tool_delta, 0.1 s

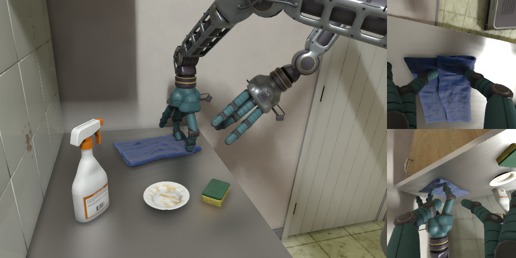R 132 391 999, -72 69 8, -20 -10 -98, 58, tips 0 -44 232, 37 164 207, 0 42 235, -37 164 206. L -13 523 1094, 1 100 -3, 44 -3 -90, 79, tips 0 55 232, 37 -164 207, 0 -52 234, -37 -164 207. Camera 553, 2 39 92, 100 -5 0

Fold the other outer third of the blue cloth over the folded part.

R500500500500500500499t500501500i500500500m500500500r500500500 L500503505500500500505t500502500i500500500m500497501r500500500
